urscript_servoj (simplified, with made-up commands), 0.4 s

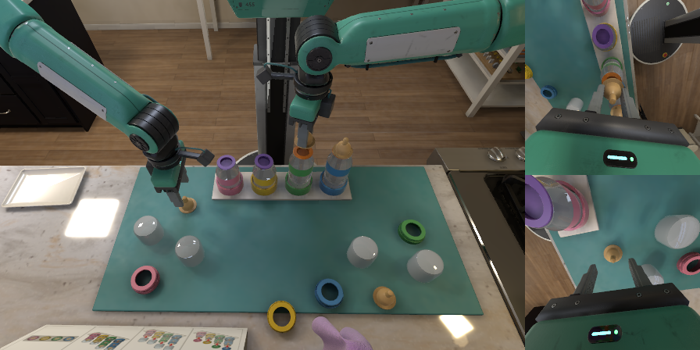R joints 88 46 -120 107 -102 60 -25, 515 -244 84, -1 0 -100, 100 0 -1, 60. L joints 85 27 -99 117 -100 83 -21, 450 50 204, 0 1 -100, -92 38 0, 31. Torso joints 857. Base. Camera 905 -28 668, -60 -3 -80, -2 100 -2
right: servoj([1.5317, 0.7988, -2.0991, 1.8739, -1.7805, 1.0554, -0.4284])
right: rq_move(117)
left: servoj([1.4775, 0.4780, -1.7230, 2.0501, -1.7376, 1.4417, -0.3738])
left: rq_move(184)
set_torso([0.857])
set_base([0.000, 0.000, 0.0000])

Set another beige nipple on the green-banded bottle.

left: servoj([1.4724, 0.4761, -1.7263, 2.0457, -1.7435, 1.4389, -0.3755])
left: rq_move(202)
set_base([0.000, 0.000, 0.0003])
